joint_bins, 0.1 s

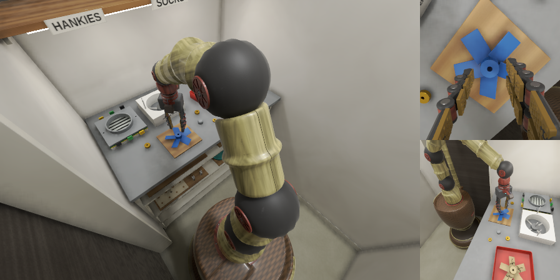R joints 10 1 27 94 -1 57 -143, 547 -93 896, 1 -1 -100, -73 -68 0, 46. Torso joints 29. Base. Camera 32 143 1512, 45 -39 -80, -65 -76 0

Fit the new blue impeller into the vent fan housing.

128 128 128 128 128 128 128 89 128 128 128 128
